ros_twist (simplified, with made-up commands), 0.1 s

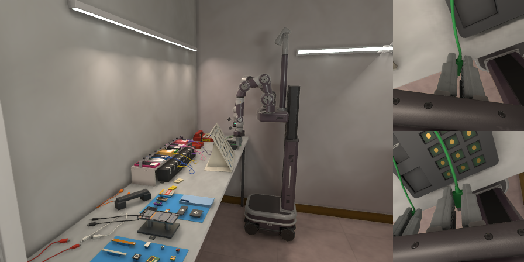R 320 66 914, 0 0 -100, -23 -97 0, 14. L 283 194 855, 1 0 -100, -54 -84 0, 11. Base. Camera -17 2319 1408, 30 -93 -20, -95 -30 -1

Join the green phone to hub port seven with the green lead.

right_twist: {linear: {x: 0.024, y: -0.031, z: 0.072}, angular: {x: 0.01, y: 0.00, z: -0.99}}
right_gripper: {position: 0.000}
left_twist: {linear: {x: 0.021, y: 0.031, z: 0.120}, angular: {x: -0.01, y: -0.01, z: -0.91}}
left_gripper: {position: 0.000}
cmd_vel: {linear: {x: 0.000, y: 0.000}, angular: {z: 0.00}}
